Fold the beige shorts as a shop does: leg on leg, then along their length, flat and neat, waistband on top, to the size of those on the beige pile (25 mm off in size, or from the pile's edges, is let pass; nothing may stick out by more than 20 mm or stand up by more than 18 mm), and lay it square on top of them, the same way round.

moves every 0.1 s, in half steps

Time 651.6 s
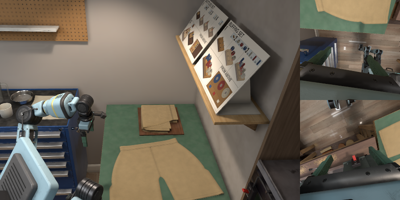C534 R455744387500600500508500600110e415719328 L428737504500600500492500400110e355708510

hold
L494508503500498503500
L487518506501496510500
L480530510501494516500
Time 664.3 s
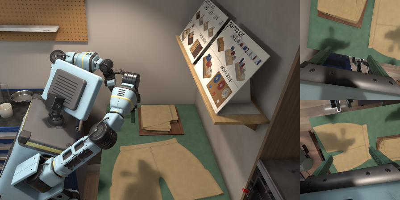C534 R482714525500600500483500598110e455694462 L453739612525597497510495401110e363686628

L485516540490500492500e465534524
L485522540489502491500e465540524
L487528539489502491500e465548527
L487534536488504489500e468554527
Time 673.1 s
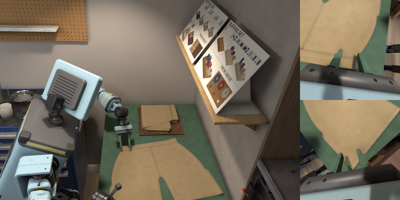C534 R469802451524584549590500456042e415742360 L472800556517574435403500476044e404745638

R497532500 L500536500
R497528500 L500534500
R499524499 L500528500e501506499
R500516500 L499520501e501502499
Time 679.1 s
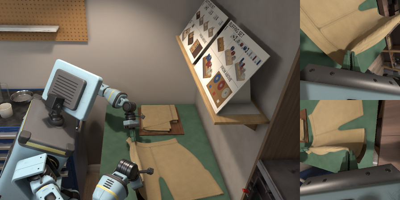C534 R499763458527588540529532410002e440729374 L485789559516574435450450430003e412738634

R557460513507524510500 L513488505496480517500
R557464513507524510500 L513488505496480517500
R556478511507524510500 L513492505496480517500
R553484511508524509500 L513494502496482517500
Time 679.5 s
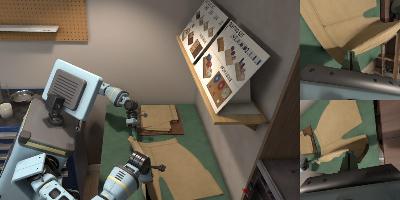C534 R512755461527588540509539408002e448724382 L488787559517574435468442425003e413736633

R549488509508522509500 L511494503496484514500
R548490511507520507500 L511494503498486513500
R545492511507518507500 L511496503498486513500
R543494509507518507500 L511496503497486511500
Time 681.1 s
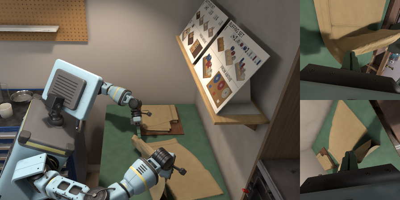C534 R535752467527586544474551418002e459722398 L494785561516574435501434425004e417734630

hold
hold
hold
Re496478501
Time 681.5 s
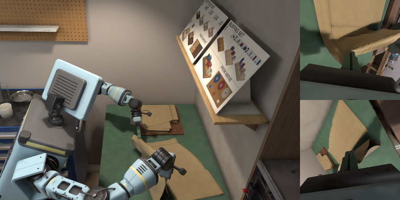C534 R535753467527586544474551418002e459722398 L494785561516574435501434425004e417734630

Re491462502
Re493464504
Re491464505
R501498499e491460508
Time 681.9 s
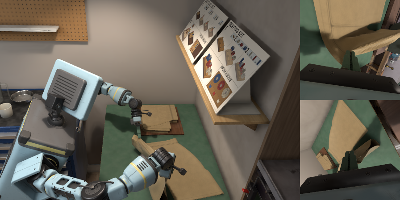C534 R535753467527586544474550418002e457715399 L494785561516574435501434425004e417734630

Re490460509
Re489458512
R500500497e489462512
Re491464514
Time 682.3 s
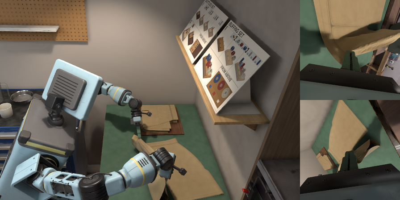C534 R535752467527586544474551418002e455706401 L494785561516574435501434425004e417734630

Re491466517
Re491464519
Re492466521
R500496497500502500500e492468521
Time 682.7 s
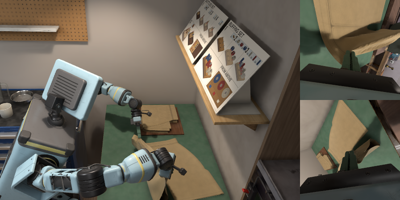C534 R535752467527586544474551418002e453699405 L494785561516574435501434425004e417734630

Re494480514
R501498499
hold
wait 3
B504501500
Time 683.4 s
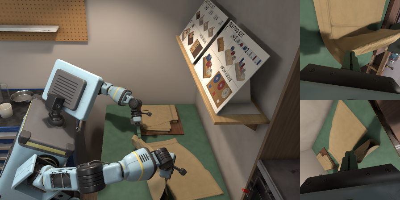C534 R535752467527586544473551418002e452697407 L494785561516574435501434425004e417734630

B515503500
B530506500
B543509500
B552511500
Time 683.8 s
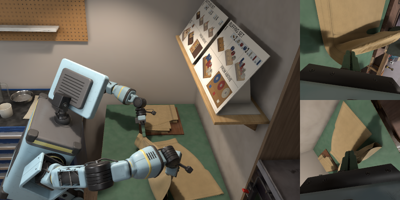C534 R545752471527585544473551418002e463697411 L504785565517574435501434425004e428734634

B554512499
B551512499
B542510500
B530506500
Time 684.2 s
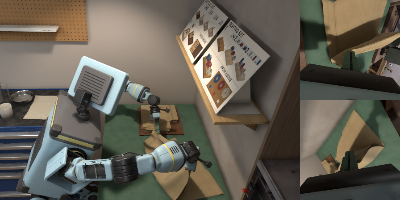C534 R567753480527586544473550418002e484697420 L526785574516574435501434425004e449734643

B514503500
hold
hold
hold
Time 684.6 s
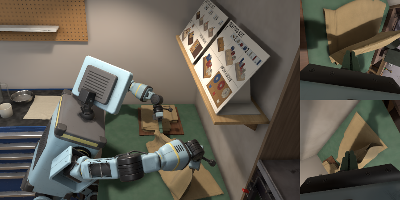C534 R570752481527586544473551418002e487697421 L529785575516574435501434425004e452734644

hold
hold
hold
hold
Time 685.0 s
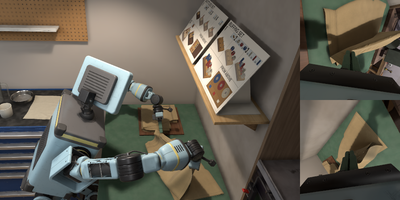C534 R570752481527586544473551418002e487697421 L529785575516574435501434425004e452734644

R500500500
hold
hold
L500500500
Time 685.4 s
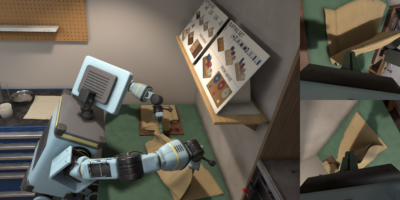C534 R570753481527586544473551418002e487697421 L529785575516574435501434425004e452734644

hold
R504502499501504501500 L503502500500498503500
R511510501503510503500 L507502502498492507500
R517516501504514504500e514518504 L510504502497488508500
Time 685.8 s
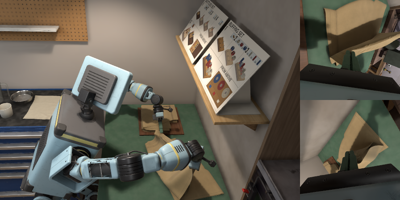C534 R571753481528585544470551419002e488697422 L530785575516574435504434425004e453734644

R518518502504516507500e517526501 L510506502498488510500
R520518501505518509500e518528502 L510506502499488511500
R523520501507520507500e517526504 L513504502498486513500
R524524503507522507500e517530504 L514506504496484514500
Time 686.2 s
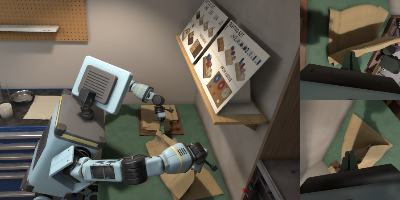C534 R575758482528585544457552426002e492703422 L532787575516574435517433428003e455734643

R525522504508524509500e517532504 L513506502496482514500
R525524501509526510500e520532507 L513508502496482514500
R525528501509526510500e518532508 L515508502495482515500
R525530504509526510500e518528514 L515510502495480518500
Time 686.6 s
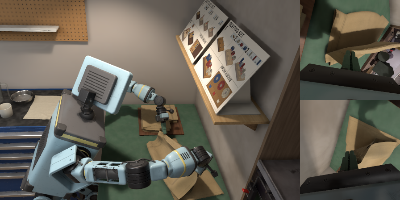C534 R581763482530585544440552440002e496710424 L535788576517574435534434433003e457734641

R527530503509528510500e516526515 L513510502495480518500
R527528503511530512500 L513510502496478517500
R525530501512530511500 L513510502496478520500
R525532504512532511500 L514510504496478520500
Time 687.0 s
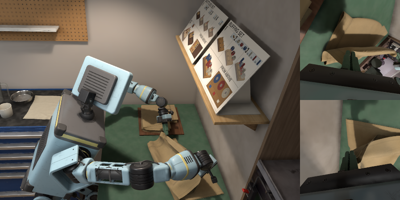C534 R587770483532584544424551459002e499716427 L538790576517574435553438443003e459735639

R525534504512532513500e513528518 L513512502496476520500
R527534503512532513500e513532518 L511512501495476521500
R525534501514534512500e511528515 L511512501495476521500
R524534503514534512500 L510514502495476521500
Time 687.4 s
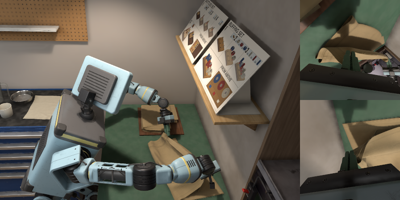C534 R592777484534583544412545484002e502722431 L541793576516574435572446456003e461735636

R523534501514534512500 L510514502495476521500
R521532502515532511500 L510512502495476521500
R518534502514532512500 L508514500496476520500
R517534501514532512500 L507514502496476520500e506494492
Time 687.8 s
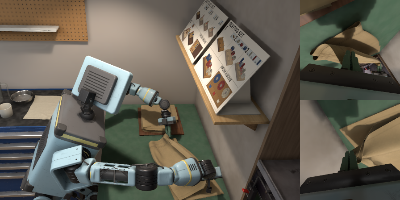C534 R597785484537581544408537510002e504727435 L543796576517574435586457472003e463736634

R514532504514530512500 L507514502496478520500e506500492
R513530502512528511500 L507512502495478518500e504512496
R513530502512526511500 L506514500495478518500e503516497
R511528503512526511500 L506510500496480517500
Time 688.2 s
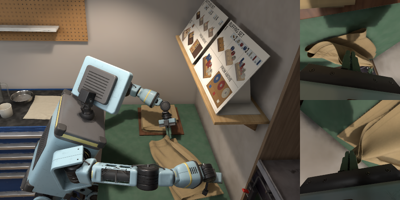C534 R599792485540580544409526533002e505732438 L545799577517574435595469489003e465738633

R510526502512524511500 L506510500496482517500
R508528500511522509500 L503514500496482517500
R507526502511522509500 L503512500496482514500
R507524502511522509500 L504510502496484514500e503514497
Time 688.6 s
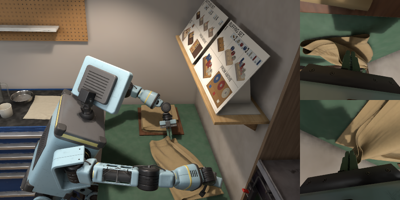C534 R601798486541580545415516550002e506736441 L546802577517574435598481503003e466739632

R506520500510520508500 L503508500496486514500
R506520500508516506500 L503508500497486511500
R504518502508516506500 L503508500498486510500
R503516500508514506500 L500510500498488510500
